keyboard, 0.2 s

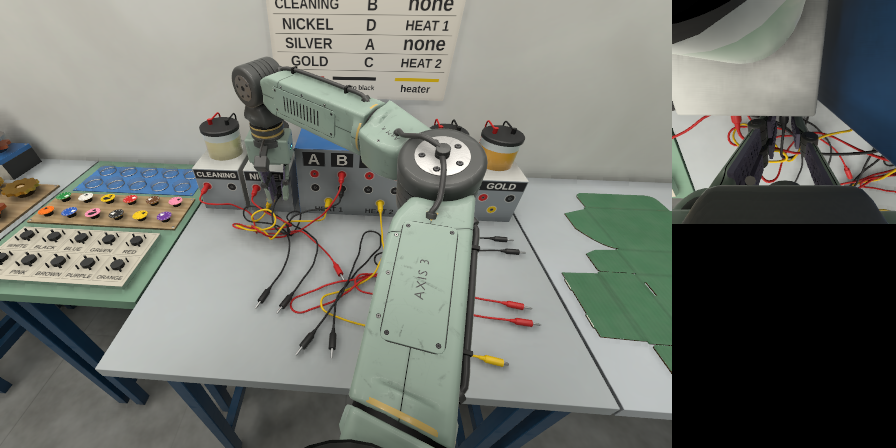R -132 418 583, 0 100 7, 100 0 -7, 19. Base. Camera 1300, 0 66 75, 100 0 0

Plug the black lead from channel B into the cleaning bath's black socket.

> r7
